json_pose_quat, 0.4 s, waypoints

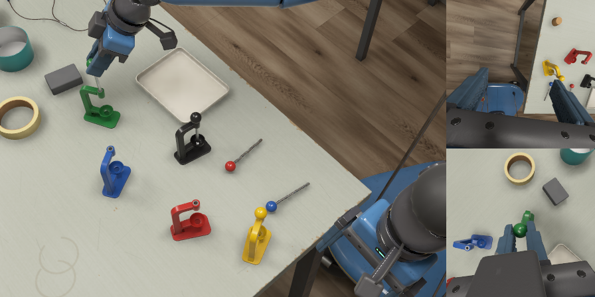R 551 -612 181, 41 -33 -85, -64 -77 -1, 20. L 576 -3 296, 18 -20 -96, -8 -98 19, 94. Camera 899 84 1076, -37 -38 -85, -71 70 -1
{"right": {"position": [0.551, -0.612, 0.181], "rotation": [0.089, 0.903, -0.330, 0.261], "gripper": 0.020}, "left": {"position": [0.576, -0.003, 0.296], "rotation": [0.097, 0.991, -0.029, 0.093], "gripper": 0.094}}

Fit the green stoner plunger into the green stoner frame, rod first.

{"right": {"position": [0.551, -0.611, 0.125], "rotation": [0.090, 0.903, -0.330, 0.262], "gripper": 0.000}, "left": {"position": [0.576, -0.004, 0.296]}}
